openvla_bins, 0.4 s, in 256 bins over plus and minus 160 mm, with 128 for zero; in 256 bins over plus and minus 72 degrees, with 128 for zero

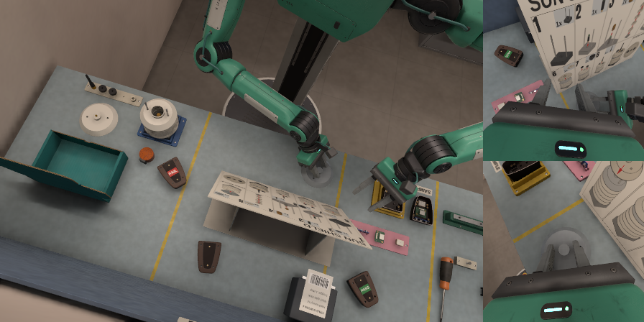R 266 28 1079, 40 62 67, -62 72 -31, 38. L 341 105 881, -53 58 62, -62 -76 18, 50. Base. Camera 1030, 11 -32 -94

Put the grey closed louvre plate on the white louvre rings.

128 128 128 128 128 128 0 128 128 128 128 128 128 117 128 128 128
